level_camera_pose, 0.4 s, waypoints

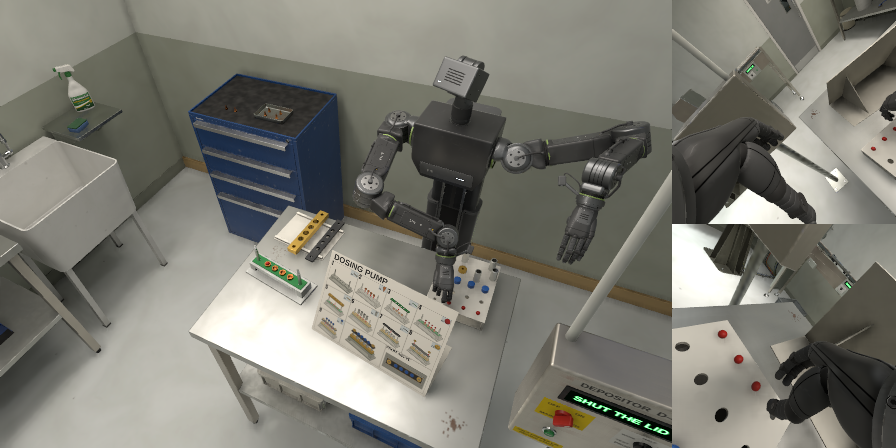R 293 1200 817, 0 100 2, -14 2 -99, 25, tips 12 20 104, 20 57 105, 6 58 105, -9 34 55, -18 33 50. L 558 895 752, 0 100 0, 50 0 87, 81, tips 13 10 103, 18 -89 104, 3 -90 105, -11 -90 102, -24 -88 86. Base. Camera 2197, -4 72 69, 100 5 0
R573800454500600502486502401025t500500500i500500500m500500500r500500500l500500500 L639724438500600500550500587081t500500500i500500500m500500500r500500500l500500500 B500500500

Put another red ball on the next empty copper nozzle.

R578803452500600501487501401025
